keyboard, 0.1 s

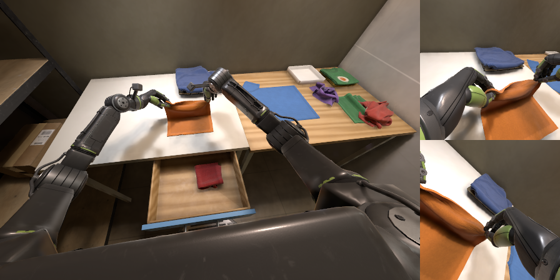R -10 469 575, -2 99 10, -24 -11 96, 0, tips 17 47 122, 24 58 126, 4 54 125, -12 49 122, -27 52 109. L -207 467 537, 69 70 15, 13 8 -99, 0, tips 16 -43 123, 21 -57 125, 5 -54 124, -12 -51 122, -28 -53 110. Base. Head -8 55. Camera 1374, 0 82 57, 100 0 0

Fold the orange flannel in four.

R> f2 s5 i1 L> f2 s3 i1
